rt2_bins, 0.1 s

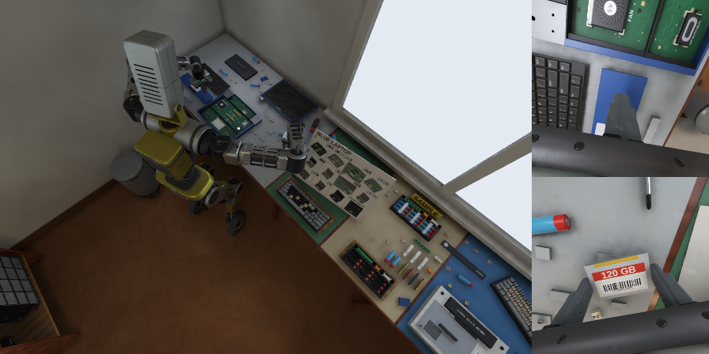R 381 -401 38, 0 0 -100, 8 -100 0, 77. L 480 249 78, 0 0 -100, -94 34 0, 0. Base. Camera -311 -647 1268, 35 22 -91, 48 -88 -2

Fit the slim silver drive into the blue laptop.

0 127 136 139 128 127 126 100 128 128 128 128 128 128 255 128 128 128
